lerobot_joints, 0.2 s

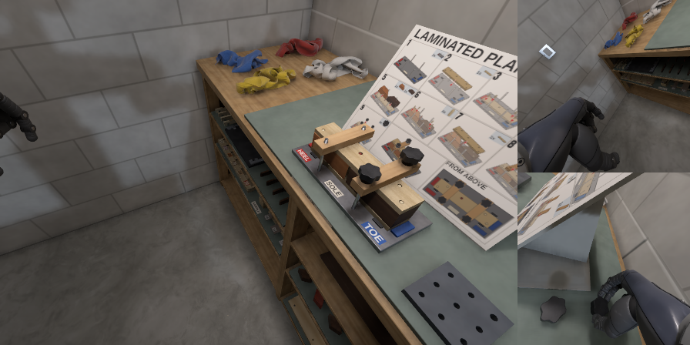R joints 103 92 -82 73 106 -65 -28, 379 -622 53, 0 -1 -100, 100 -7 0, 28, tips 16 24 124, 24 67 126, 6 67 126, -10 40 61, -21 40 55. L joints 89 97 -49 103 95 -92 18, 402 381 202, 0 0 -100, -100 0 0, 44, tips 15 -6 124, 15 -87 125, 6 -44 74, -10 -40 66, -21 -39 59. Torso joints 449. Base. Head 0 46. Camera 112 -1 452, 69 0 -72, 0 -100 0
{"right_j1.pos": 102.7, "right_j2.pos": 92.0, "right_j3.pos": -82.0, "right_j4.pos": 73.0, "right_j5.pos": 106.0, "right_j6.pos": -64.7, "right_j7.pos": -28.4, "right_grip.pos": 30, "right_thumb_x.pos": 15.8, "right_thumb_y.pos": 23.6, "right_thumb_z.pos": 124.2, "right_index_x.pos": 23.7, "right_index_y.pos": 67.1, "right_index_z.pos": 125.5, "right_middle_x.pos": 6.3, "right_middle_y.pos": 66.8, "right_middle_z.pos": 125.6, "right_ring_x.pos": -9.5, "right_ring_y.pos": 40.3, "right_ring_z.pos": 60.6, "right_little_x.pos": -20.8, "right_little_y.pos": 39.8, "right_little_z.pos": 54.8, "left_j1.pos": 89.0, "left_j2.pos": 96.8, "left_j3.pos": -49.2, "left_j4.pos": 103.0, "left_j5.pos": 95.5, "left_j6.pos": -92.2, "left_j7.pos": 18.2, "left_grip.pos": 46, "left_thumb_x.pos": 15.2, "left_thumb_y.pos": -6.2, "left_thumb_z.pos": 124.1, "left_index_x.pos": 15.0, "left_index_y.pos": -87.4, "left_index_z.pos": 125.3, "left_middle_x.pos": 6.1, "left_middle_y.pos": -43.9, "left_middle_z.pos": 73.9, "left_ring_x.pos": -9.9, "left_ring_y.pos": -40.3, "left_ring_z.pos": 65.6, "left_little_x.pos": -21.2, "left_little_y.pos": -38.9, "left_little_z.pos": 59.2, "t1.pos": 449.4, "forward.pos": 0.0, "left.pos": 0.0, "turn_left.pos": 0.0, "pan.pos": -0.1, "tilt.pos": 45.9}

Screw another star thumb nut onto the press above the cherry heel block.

{"right_j1.pos": 102.6, "right_j2.pos": 92.8, "right_j3.pos": -82.0, "right_j4.pos": 72.9, "right_j5.pos": 106.6, "right_j6.pos": -65.0, "right_j7.pos": -28.3, "right_grip.pos": 14, "right_thumb_x.pos": 17.6, "right_thumb_y.pos": 45.3, "right_thumb_z.pos": 118.1, "right_index_x.pos": 22.7, "right_index_y.pos": 57.1, "right_index_z.pos": 123.1, "right_middle_x.pos": 5.7, "right_middle_y.pos": 54.9, "right_middle_z.pos": 121.4, "right_ring_x.pos": -9.5, "right_ring_y.pos": 40.4, "right_ring_z.pos": 58.4, "right_little_x.pos": -20.7, "right_little_y.pos": 39.9, "right_little_z.pos": 53.3, "left_j1.pos": 88.8, "left_j2.pos": 97.2, "left_j3.pos": -48.9, "left_j4.pos": 102.6, "left_j5.pos": 95.8, "left_j6.pos": -92.4, "left_j7.pos": 18.1, "left_grip.pos": 46, "left_thumb_x.pos": 15.2, "left_thumb_y.pos": -6.2, "left_thumb_z.pos": 124.1, "left_index_x.pos": 14.9, "left_index_y.pos": -87.4, "left_index_z.pos": 125.8, "left_middle_x.pos": 6.1, "left_middle_y.pos": -43.9, "left_middle_z.pos": 74.0, "left_ring_x.pos": -10.0, "left_ring_y.pos": -40.4, "left_ring_z.pos": 65.4, "left_little_x.pos": -20.9, "left_little_y.pos": -38.9, "left_little_z.pos": 59.2, "t1.pos": 446.5, "forward.pos": 0.0, "left.pos": 0.0, "turn_left.pos": 0.0, "pan.pos": -0.1, "tilt.pos": 46.0}
